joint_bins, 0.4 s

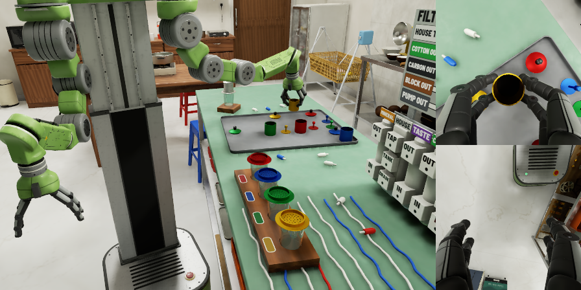R joints 18 -35 58 93 69 -158 -39, 357 -286 59, 0 0 -100, 0 100 0, 126, tips 18 -74 147, 18 74 147, -18 74 147, -18 -74 147. L joints 104 34 29 36 143 98 -97, -112 819 82, -21 27 -94, 80 60 0, 34, tips 19 25 146, 18 -25 146, -18 -25 146, -18 25 146. Torso joints 698. Base. Camera 1167 -124 579, -84 34 -42, 39 92 -4

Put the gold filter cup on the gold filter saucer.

128 128 128 128 128 128 128 255 128 128 128 128 128 128 128 128 128 128 128 128 105 73 180 164 107 173 102 38 128 128 128 128 128 128 128 128 128 128 128 128 128 128 128 128
